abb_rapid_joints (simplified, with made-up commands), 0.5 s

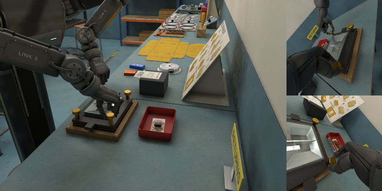R joints 107 41 -128 102 89 -25 12, 540 -122 78, 0 -1 -100, 66 75 -1, 11, tips 12 23 104, 12 56 106, 5 38 52, -9 36 47, -18 35 42. L joints 114 18 -132 136 37 -57 114, 381 18 78, 0 0 -100, -90 43 0, 11, tips 14 -23 104, 13 -55 106, 6 -38 53, -9 -36 47, -18 -35 43. Torso joints 661. Base. Camera 929 -600 473, -43 77 -47, 87 49 -1
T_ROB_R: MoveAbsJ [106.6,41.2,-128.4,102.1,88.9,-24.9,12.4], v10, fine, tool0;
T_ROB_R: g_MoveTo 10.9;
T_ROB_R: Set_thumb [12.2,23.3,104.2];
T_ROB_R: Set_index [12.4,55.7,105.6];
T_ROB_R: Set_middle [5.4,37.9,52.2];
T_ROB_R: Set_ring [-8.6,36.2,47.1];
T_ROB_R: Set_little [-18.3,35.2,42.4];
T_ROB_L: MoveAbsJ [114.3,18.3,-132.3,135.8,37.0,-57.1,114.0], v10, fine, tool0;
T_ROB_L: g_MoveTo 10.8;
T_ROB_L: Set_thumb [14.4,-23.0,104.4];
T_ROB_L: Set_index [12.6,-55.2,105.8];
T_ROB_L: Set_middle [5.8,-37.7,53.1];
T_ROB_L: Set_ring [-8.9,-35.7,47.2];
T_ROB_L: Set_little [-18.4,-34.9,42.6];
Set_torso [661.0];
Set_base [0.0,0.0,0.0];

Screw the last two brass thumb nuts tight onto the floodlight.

T_ROB_R: MoveAbsJ [98.2,38.5,-116.0,111.2,47.8,-61.8,89.4], v100, fine, tool0;
T_ROB_R: g_MoveTo 0.0;
T_ROB_R: Set_thumb [13.6,37.7,100.0];
T_ROB_R: Set_index [14.8,39.0,100.6];
T_ROB_R: Set_middle [5.4,37.5,52.9];
T_ROB_R: Set_ring [-8.9,35.5,46.9];
T_ROB_R: Set_little [-18.0,35.2,42.3];
T_ROB_L: MoveAbsJ [118.7,24.6,-140.6,126.9,45.7,-13.4,57.4], v80, fine, tool0;
T_ROB_L: g_MoveTo 0.0;
T_ROB_L: Set_thumb [14.2,-36.9,100.4];
T_ROB_L: Set_index [15.5,-38.4,100.5];
T_ROB_L: Set_middle [5.7,-37.2,53.4];
T_ROB_L: Set_ring [-9.1,-35.9,47.1];
T_ROB_L: Set_little [-18.1,-34.9,42.6];
Set_torso [662.0];
